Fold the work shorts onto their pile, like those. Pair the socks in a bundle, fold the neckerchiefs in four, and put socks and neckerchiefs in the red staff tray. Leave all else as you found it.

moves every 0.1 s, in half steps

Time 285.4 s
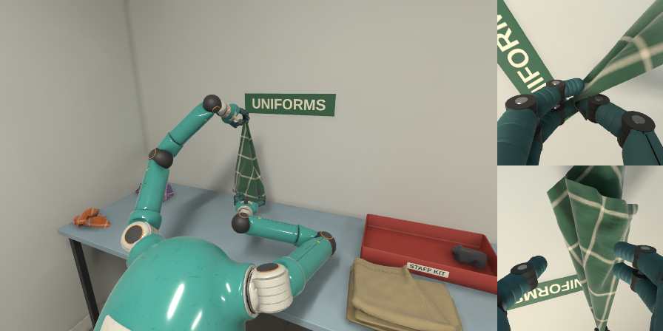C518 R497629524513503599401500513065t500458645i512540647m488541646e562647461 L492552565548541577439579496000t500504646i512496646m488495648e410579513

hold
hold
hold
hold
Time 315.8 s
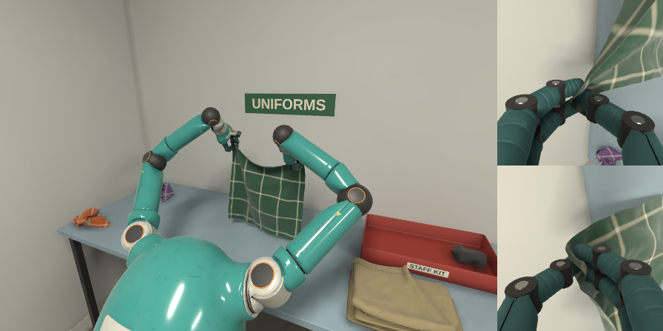C518 R546589514533566567458574448000t500495646i512502647m488504647e571587426 L480578553530568567468574440000t500504646i512496646m488495648e402583516

R528462505483488489500 L494522493492502499500
R523470502487490490500 L496516494494502500500
R514480501492492493500 L498512495494502498500
R508490501497496497500 L499506497
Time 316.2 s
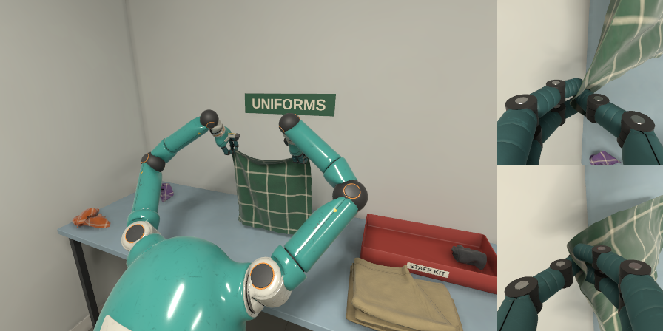C518 R551583514532570563467571438000t500495646i512502646m488504647e569584428 L479582552532571563468571437000t500504646i512496646m488495648e400585517

hold
hold
hold
hold
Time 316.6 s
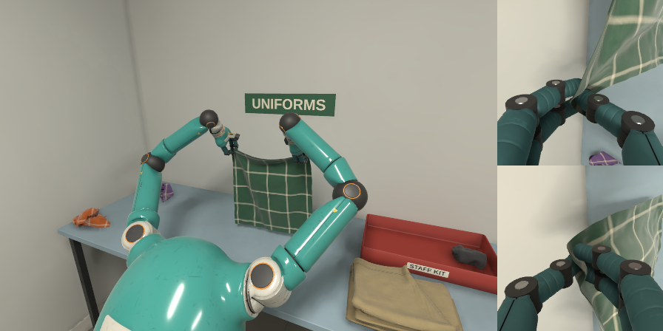C518 R551582514532570563468571437000t500495646i512502646m488504647e569584428 L479582552532571563468571437000t500504646i512496646m488495648e400585517

hold
hold
hold
hold
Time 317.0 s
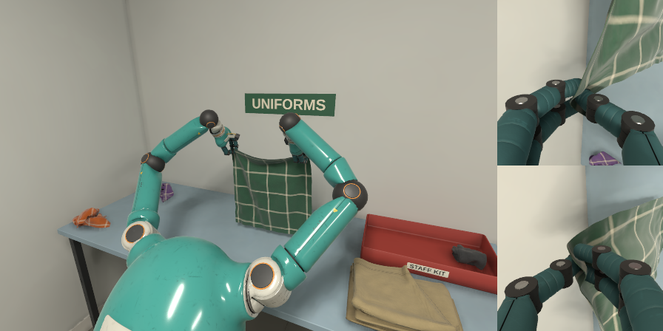C518 R551582514532570563468571437000t500495646i512502646m488504647e569584428 L479582552532571563468571437000t500504646i512496646m488495648e400585517

hold
hold
hold
hold
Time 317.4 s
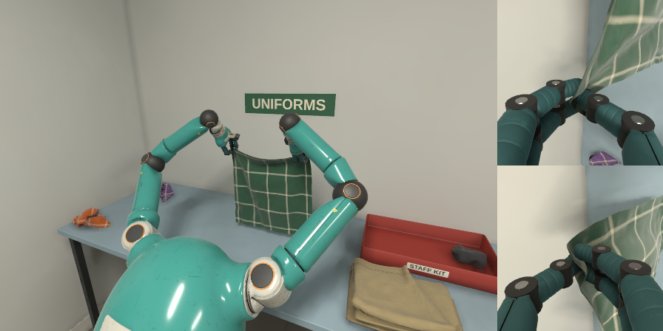C518 R551582514532570563468571437000t500495646i512502646m488504647e569584428 L479582552532571563468571437000t500504646i512496646m488495648e400585517

hold
hold
hold
hold
hold
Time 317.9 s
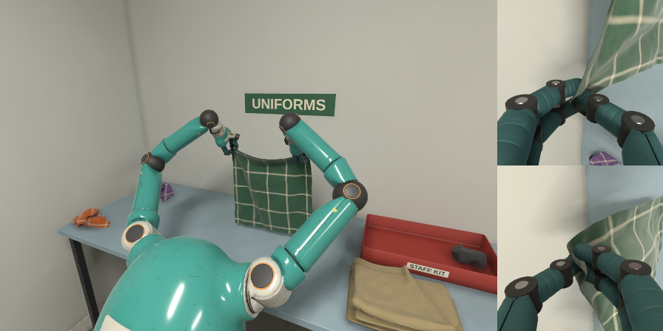C518 R551582514532570563468571437000t500495646i512502646m488504647e569584428 L479582552532571563468571437000t500504646i512496646m488495648e400585517

hold
R495500490 L494500489
R490500477 L487500478
R485500462 L477500465
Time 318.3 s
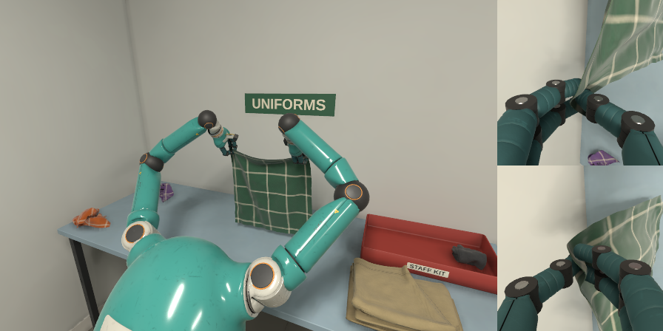C518 R550583511533570563468571438000t500495646i512502646m488504647e569584427 L478582549532571563468571437000t500504645i512496646m488495648e399585517

R482502454 L472502457
R479504451e507494471 L470504452
R479504451 L472506452499500502500
R479506449 L472508452
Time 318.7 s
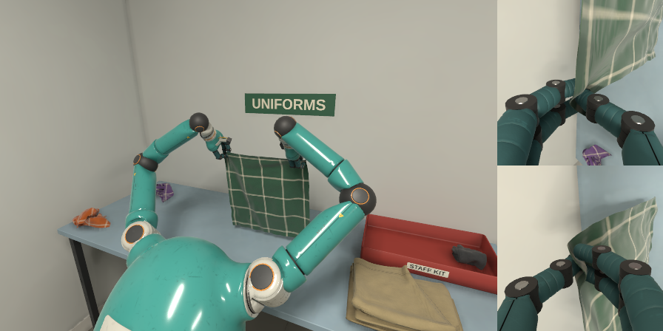C518 R546583502533570563468571438000t500495646i512502646m488504647e571584421 L472583540532571563468571437000t500504645i512496646m488495648e393585516

R479510451 L472510452
R479514451 L473512453
R478516453 L474516456
R481526460 L477528461500498500500
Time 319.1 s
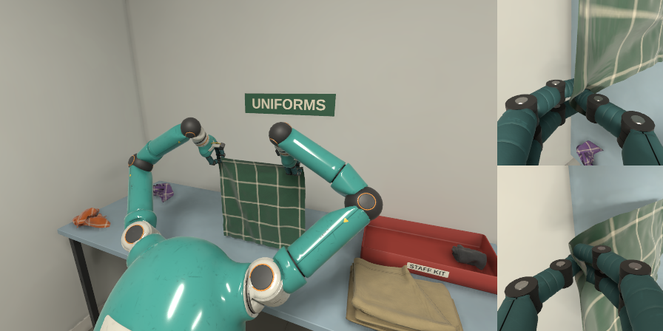C518 R541587490533570563468571438000t500495646i512502646m488504647e573584416 L466586528532570563468571437000t500504645i512496646m488495648e389585515

R486538471 L484540470
R495546490 L493546491
R505548509e512514492 L505546510
R515542527 L513542527
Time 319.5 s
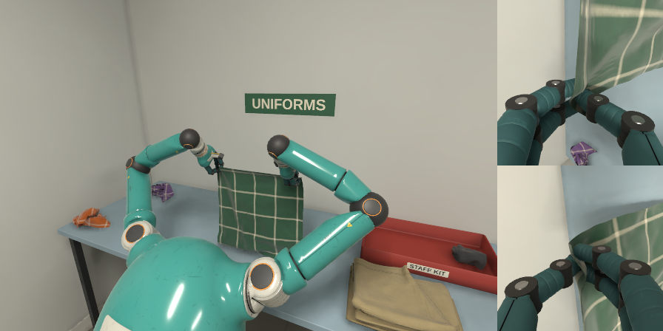C518 R540596489533570563468571437000t500495646i512502646m488504647e576587413 L465596527532570564468571437000t500504645i512496646m488495648e385588516

R520534538 L518536537
R523534541 L520534542
R523534541 L520534542
R521536539498500499500 L520536538497502501500
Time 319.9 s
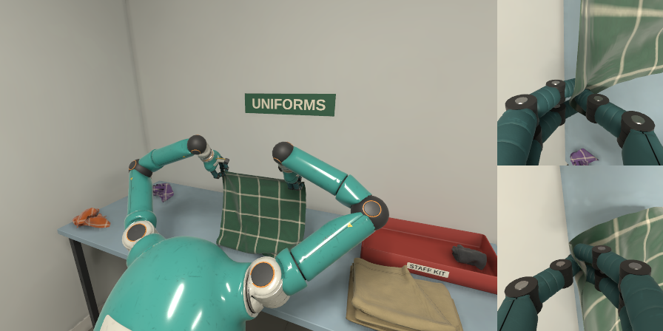C518 R545604497532571563468571437000t500495646i512502646m488504647e578591415 L469604536531571563468571437000t500504645i512496646m488495648e386592519

R520536536 L518538535
R518538535497500501500 L518538537497500501500
R518540535 L518538537
R518540535497500501500 L518540535497500501500
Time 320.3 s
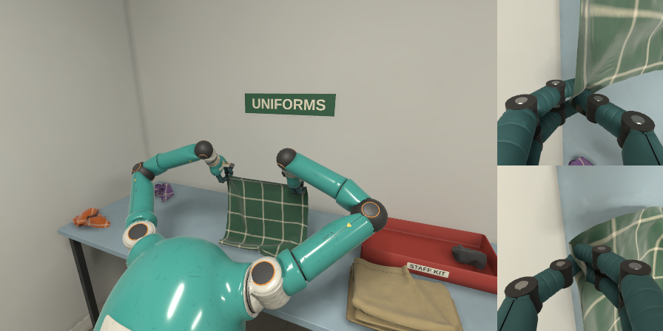C518 R549612505532572561467569436000t500495646i512502646m488504647e579595419 L473612544531572562467569435000t500504645i512496646m488495648e387597521

R520540536e503512510 L517540534
R520540536497500501500 L518540535497500501500e503514508
R518538535 L518540535
R518538535499500502500 L518538537
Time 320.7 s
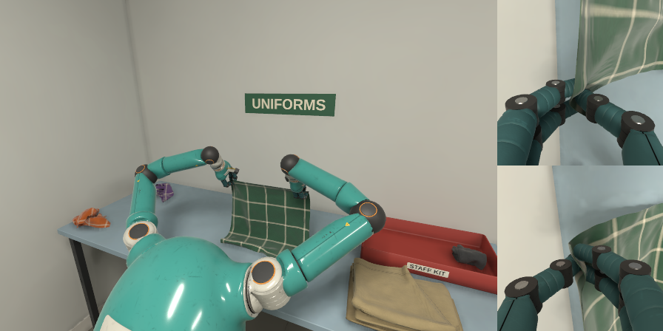C518 R553621513531574560467568435000t500495646i512502646m488504647e580598421 L477621551530574561467568434000t500504645i512496646m488495648e389600524

R520538536499500502500 L518540537497500501500
R520540536497500501500 L518538537
R520538536 L518538537497500501500
R520536536497500501500 L518538537
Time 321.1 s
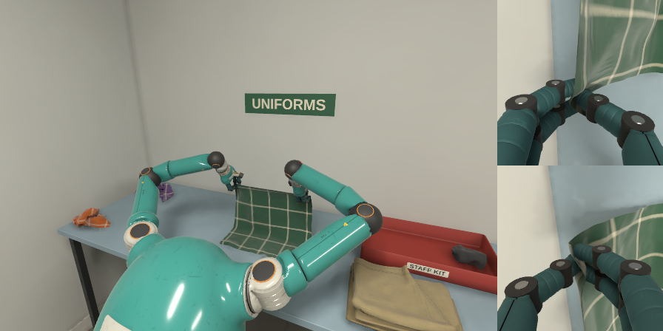C518 R557630521531575559466566433000t500495646i512502646m488504647e580602425 L481630559529575559466566433000t500503645i512496646m488495648e392604526

R520538536 L518536537
R520538538 L518536537498500499500
R520536536498500499500 L520536538
R519532533497500501500 L517534534497500501500
